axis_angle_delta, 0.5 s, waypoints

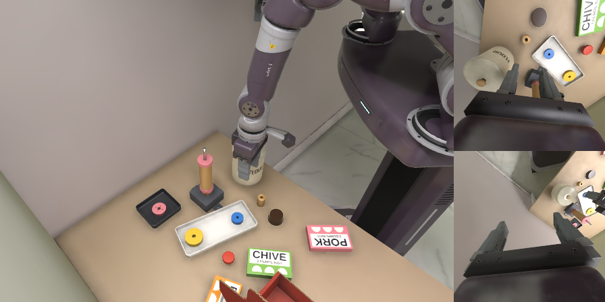R 333 -246 406, 0 0 -100, 0 100 0, 94. L 386 46 152, 0 0 -100, 55 83 0, 43. Base. Camera 488 588 783, -5 -69 -72, -100 6 1

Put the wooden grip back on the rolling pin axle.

right position: 0.0 0.0 0.0
left position: -4.3 0.7 -8.5; rotation: -0.01 -0.04 -1.00 7.4
base: 0.0 0.0 0.0
